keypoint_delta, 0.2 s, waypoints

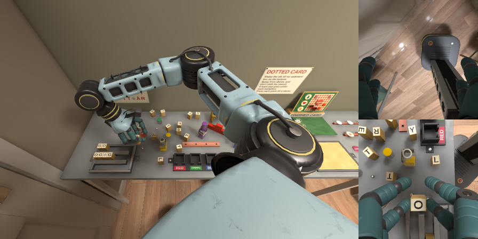R -152 450 293, 41 91 -1, -1 0 -100, 17, tips 19 -16 131, 19 17 131, -19 18 131, -19 -18 131. L -344 297 -101, 0 100 0, 70 0 71, 112, tips 19 66 131, 19 -66 131, -19 -66 131, -19 66 131. Base. Head -46 50. Camera 594, 0 77 64, 100 0 0

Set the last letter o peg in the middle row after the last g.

R421548475494503507496503498t500500500i500500500m500492498r500508498 L500500500500500500500500500
